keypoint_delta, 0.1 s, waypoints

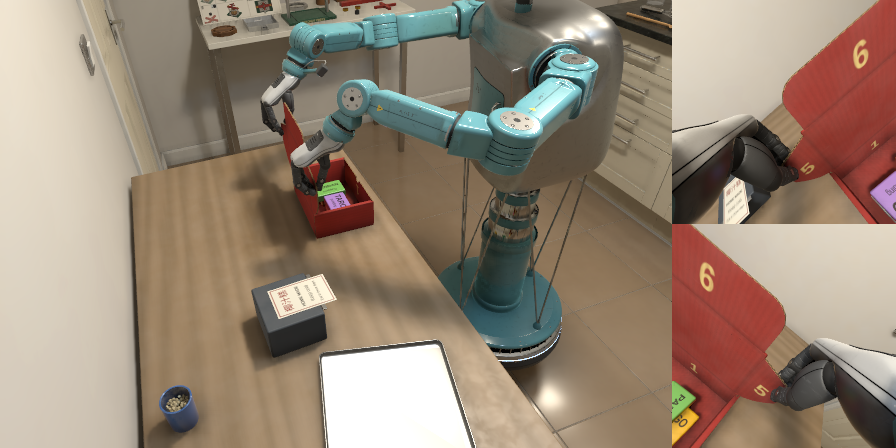R -171 597 1155, 7 99 -7, -94 4 -35, 0, tips 15 40 125, 21 53 126, 4 54 125. L -83 595 883, 1 100 9, 96 -4 27, 0, tips 15 -36 124, 21 -52 125, 4 -51 125. Base. Camera 769, -4 62 78, 100 6 0

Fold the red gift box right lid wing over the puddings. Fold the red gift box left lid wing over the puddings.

R513501501515496492513500504t501513496i499491497m500498499 L516501505505496516511500504t501490497i499507497m500505498 B500500500
